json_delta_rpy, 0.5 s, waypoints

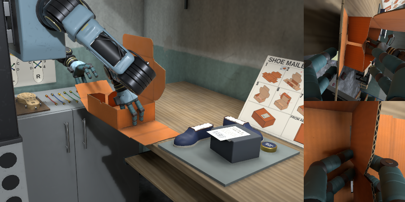R 373 -128 891, 28 -28 -92, 4 -95 30, 0, tips 19 -8 129, 19 7 130, -19 9 131, -19 -5 128. L 342 237 971, 24 -85 -46, 13 -45 89, 56, tips 19 36 131, 19 -36 131, -19 -38 131, -19 36 131. Base. Camera -276 -1204 1376, 53 79 -31, 83 -55 1

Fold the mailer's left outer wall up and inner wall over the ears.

{"right": {"position": {"x": -0.1, "y": -0.5, "z": -6.8}, "rotation": {"roll": -0.4, "pitch": 0.1, "yaw": -0.1}, "thumb": {"thumb_x": -0.1, "thumb_y": 2.6, "thumb_z": -0.8}, "index": {"index_x": 0.0, "index_y": -11.2, "index_z": -5.0}, "middle": {"middle_x": 0.0, "middle_y": -13.7, "middle_z": -6.1}, "ring": {"ring_x": 0.0, "ring_y": 8.0, "ring_z": -2.7}}, "left": {"position": {"x": 2.7, "y": -56.2, "z": 65.2}, "rotation": {"roll": -23.4, "pitch": -6.3, "yaw": -6.8}, "index": {"index_x": 0.0, "index_y": 0.3, "index_z": 0.0}, "middle": {"middle_x": 0.0, "middle_y": 5.3, "middle_z": -0.6}, "ring": {"ring_x": 0.0, "ring_y": 0.2, "ring_z": 0.0}}}
